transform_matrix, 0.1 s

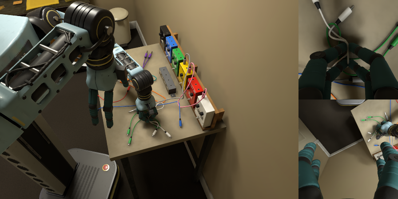R 411 -31 445, 0 0 -100, 0 100 0, 112, tips 19 -66 131, 19 66 131, -19 66 131, -19 -66 131. L 431 203 36, 7 -10 -99, -84 -54 0, 0, tips 18 6 131, 19 -7 131, -19 -6 131, -19 6 131. Base. Camera 604 -349 888, -17 60 -78, 97 23 -4
right matrix: -1.000 0.000 -0.002 0.411 0.000 1.000 -0.001 -0.031 0.002 -0.001 -1.000 0.445; gripper: 0.112; thumb: 0.019 -0.066 0.131; index: 0.019 0.066 0.131; middle: -0.019 0.066 0.131; ring: -0.019 -0.066 0.131
left matrix: 0.535 -0.842 0.070 0.431 -0.836 -0.539 -0.104 0.203 0.126 -0.003 -0.992 0.036; gripper: 0.000; thumb: 0.018 0.006 0.131; index: 0.019 -0.007 0.131; middle: -0.019 -0.006 0.131; ring: -0.019 0.006 0.131
base: 0.000 0.000 0.000

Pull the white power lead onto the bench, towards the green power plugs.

left matrix: 0.535 -0.842 0.071 0.431 -0.836 -0.539 -0.104 0.203 0.126 -0.004 -0.992 0.036; gripper: 0.022; thumb: 0.018 0.021 0.131; index: 0.019 -0.020 0.131; middle: -0.019 -0.021 0.131; ring: -0.019 0.021 0.131
